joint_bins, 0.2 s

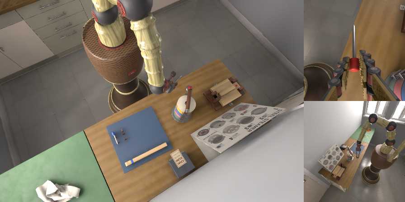R joints 1 23 43 101 61 41 20, 443 156 159, -13 57 -81, 98 21 -1, 18. Torso joints 440. Base. Camera 762 -248 1164, -29 21 -94, 60 80 -1

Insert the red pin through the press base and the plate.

103 115 137 133 172 111 136 1 128 128 128 128
